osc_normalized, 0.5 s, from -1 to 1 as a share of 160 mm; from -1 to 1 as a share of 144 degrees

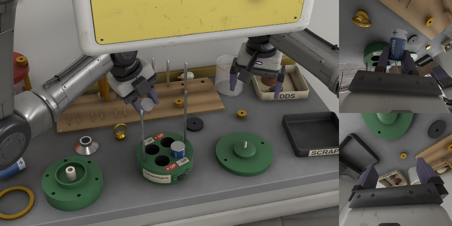R 241 -240 130, 0 0 -100, 48 88 0, 94. L 268 24 104, -1 -34 -94, 39 -87 31, 32. Base. Camera -558 140 786, 74 -16 -65, -21 -98 0

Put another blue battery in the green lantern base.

[0.000, 0.000, 0.000, 0.000, 0.000, 0.000, -1.00, -0.411, 0.039, 0.178, -0.079, 0.237, 0.075, 0.44, 0.000, 0.000, 0.000]
